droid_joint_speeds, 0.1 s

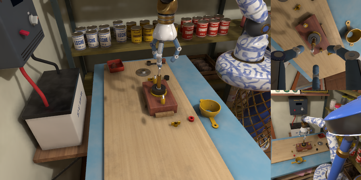R joints -1 36 27 72 -16 74 -92, 581 167 234, 3 2 -100, -49 87 0, 65, tips 0 -41 147, 35 20 146, -35 20 147. Torso joints 554. Base. Camera 771 828 593, -9 -80 -60, -99 14 -5

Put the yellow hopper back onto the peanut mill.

[-0.14, -0.39, 0.05, 0.75, 0.09, -0.32, 0.47, 0.33, 0.000, -0.032, 0.000, 0.023, 0.006, 0.000, -0.026, 0.016, 0.001, 0.000, 0.000, 0.000, 0.00]
